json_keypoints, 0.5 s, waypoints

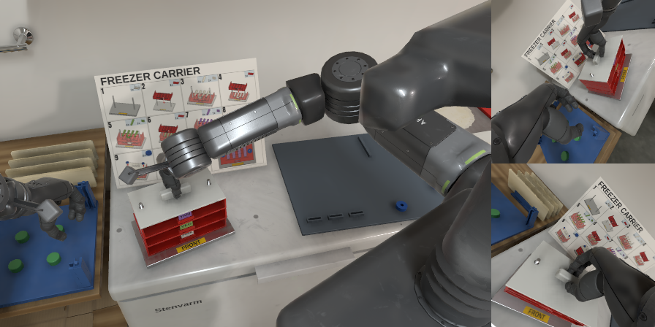R 531 62 141, 1 -2 -100, 99 -13 1, 11, tips 14 35 124, 23 61 125, 6 61 125, -10 43 56, -22 42 51. L 514 283 193, 0 0 -100, -68 73 0, 31, tips 15 -24 124, 23 -70 125, 6 -70 125, -10 -40 66, -21 -39 60. Base. Camera -43 246 782, 61 -39 -69, -54 -84 0
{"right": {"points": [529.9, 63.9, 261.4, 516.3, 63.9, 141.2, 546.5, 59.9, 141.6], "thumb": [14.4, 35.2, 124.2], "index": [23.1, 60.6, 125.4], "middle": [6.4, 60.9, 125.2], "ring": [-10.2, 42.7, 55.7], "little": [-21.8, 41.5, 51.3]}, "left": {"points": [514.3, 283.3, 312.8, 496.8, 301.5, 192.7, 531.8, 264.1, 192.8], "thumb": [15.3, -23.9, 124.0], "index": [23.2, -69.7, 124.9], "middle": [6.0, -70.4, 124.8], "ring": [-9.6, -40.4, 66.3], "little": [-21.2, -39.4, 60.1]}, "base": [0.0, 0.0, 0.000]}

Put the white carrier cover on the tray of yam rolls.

{"right": {"points": [530.1, 64.1, 258.0, 515.0, 64.3, 137.7, 548.3, 59.9, 138.2], "thumb": [14.5, 33.1, 124.6], "index": [23.1, 62.7, 125.4], "middle": [6.6, 63.0, 125.3], "ring": [-10.5, 42.3, 56.0], "little": [-21.4, 41.5, 51.3]}, "left": {"points": [514.2, 283.2, 312.8, 496.6, 301.5, 192.8, 531.7, 263.9, 192.9], "thumb": [15.4, -23.5, 124.1], "index": [23.2, -69.9, 124.9], "middle": [6.0, -70.5, 124.9], "ring": [-9.6, -40.4, 65.5], "little": [-21.0, -39.4, 60.2]}, "base": [-0.1, 0.2, 0.000]}
